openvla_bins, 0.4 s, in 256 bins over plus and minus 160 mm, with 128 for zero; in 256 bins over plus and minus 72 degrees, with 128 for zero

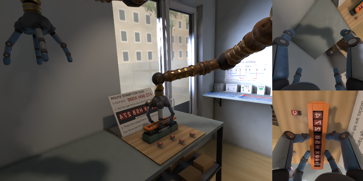R 161 204 931, 8 98 18, 11 -18 98, 77, tips 0 -49 179, 49 1 179, 1 47 179, -50 0 178. L -396 -130 594, 8 98 18, 78 -17 60, 195, tips 0 110 179, 110 0 179, 0 -110 179, -110 0 179. Base. Camera 483, -8 -98 -18

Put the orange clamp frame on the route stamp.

128 133 129 128 128 128 81 128 128 128 128 128 128 128 128 128 128 128 128 128 128 128 128 128 128 255 128 128 128 128 128 128 128 128 128 128 128 128 128 128 128
